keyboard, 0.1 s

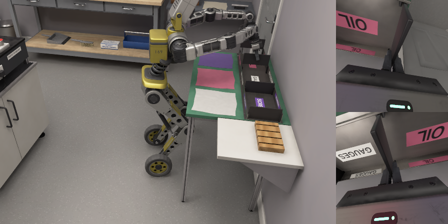R 649 891 1917, 35 94 -5, 14 0 99, 6. L 687 892 2198, 34 94 -5, 14 0 99, 6. Base. Camera 1002, 2 58 81, 100 -4 0

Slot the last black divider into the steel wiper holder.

R> f2 x5 L> d1 f3 x6
